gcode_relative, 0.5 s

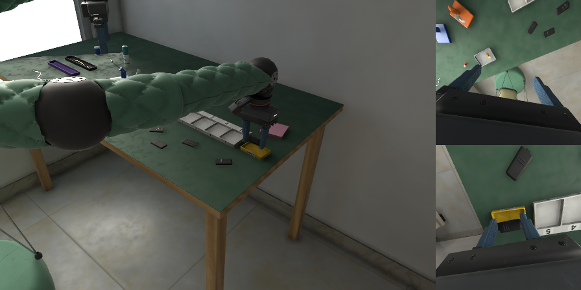R 1018 -100 806, 0 0 -100, -62 78 0, 48. L 619 171 1032, 0 0 -100, 0 -100 0, 110. Camera 719 -876 1358, 19 80 -57, 97 -22 2

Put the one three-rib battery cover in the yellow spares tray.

T1 G91 G1 X1.5 Y0.9 Z-6.2 A0.4 B-0.2 C-3.1 S44.3
T2 G91 G1 X0.0 Y0.1 Z0.0
